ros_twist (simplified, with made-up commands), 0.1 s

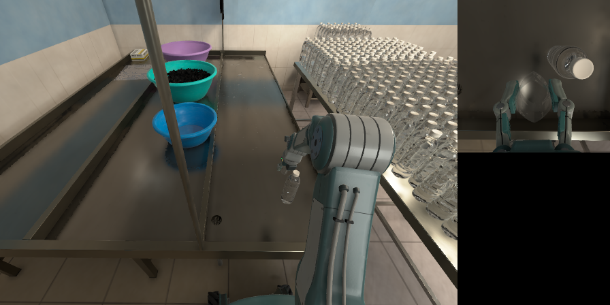R 577 -141 266, 32 -1 -95, -5 -100 -1, 34. Base. Head -5 42. Camera 25 148 880, 74 -6 -67, -8 -100 0

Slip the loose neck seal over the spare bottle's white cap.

twist: {linear: {x: -0.086, y: -0.181, z: -0.015}, angular: {x: 0.02, y: 0.01, z: -0.12}}
gripper: {position: 0.024}
cmd_vel: {linear: {x: 0.000, y: 0.000}, angular: {z: 0.00}}
head: {pan: 0.00, tilt: 0.00}
